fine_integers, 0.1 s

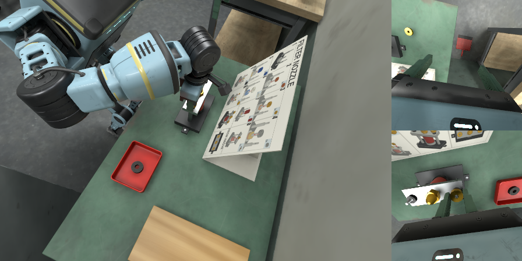R 564 -184 137, 0 0 -100, 11 -99 0, 29. L 487 221 197, 0 0 -100, 0 100 0, 110. Base. Camera 674 -513 650, -10 43 -90, 90 43 10
56424,-18362,13660,-31330,-1759,14,2888,48659,22086,19717,-24,31405,-3,11000,0,0,0

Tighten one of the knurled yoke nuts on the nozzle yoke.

56567,-18336,13562,-30822,5866,-4,1781,48719,22082,19675,-22,31412,-2,11000,-3,-4,0
